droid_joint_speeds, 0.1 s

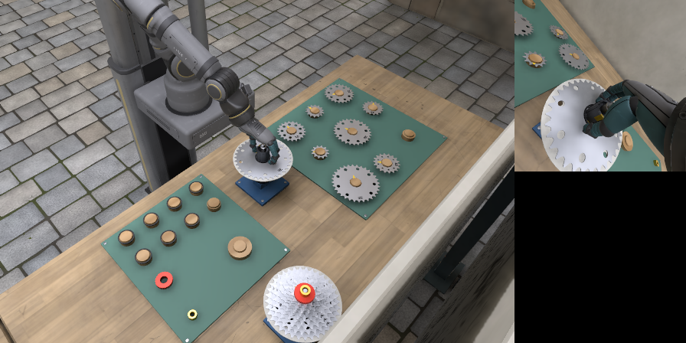R joints -70 -27 -77 134 -33 19 6, 428 -35 122, 0 5 -100, 99 15 1, 43, tips 13 11 105, 18 66 105, 3 68 105. Torso joints 503. Base. Camera 915 -550 892, -45 46 -77, 70 71 1

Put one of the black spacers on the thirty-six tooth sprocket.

[0.21, 0.06, 0.34, -0.14, 0.12, 0.33, 0.17, 0.54, -0.005, -0.161, 0.019, 0.010, 0.118, 0.008, 0.000, 0.059, 0.008, 0.000, 0.000, 0.000, 0.00]
